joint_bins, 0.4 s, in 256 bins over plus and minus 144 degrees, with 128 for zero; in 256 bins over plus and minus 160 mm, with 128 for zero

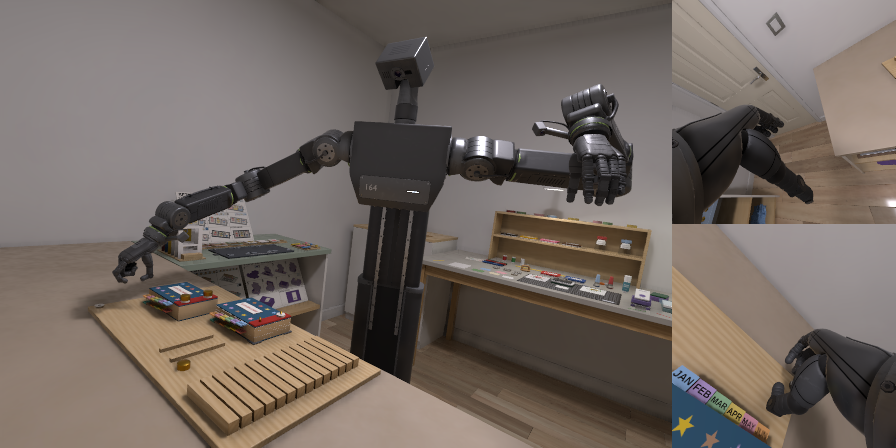R joints -22 62 10 81 55 -36 14, 402 -601 90, 1 -2 -100, 93 -37 2, 18, tips 14 18 90, 14 61 91, 5 36 62, -8 33 56, -18 33 50. L joints -48 82 72 133 80 -80 36, 395 360 419, 0 0 -100, -100 0 0, 81, tips 13 10 103, 18 -89 104, 3 -90 105, -11 -90 102, -24 -88 86. Torso joints 846. Base. Camera 1102 124 400, -95 -27 -12, -29 95 10

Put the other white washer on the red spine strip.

149 123 120 105 124 128 126 58 128 128 128 128 128 128 128 128 128 128 128 128 128 128 128 128 128 128 128 128 128 128 255 128 128 128 128 128 128 128 128 128 128 128 128 128 128 128 128 128 128 128
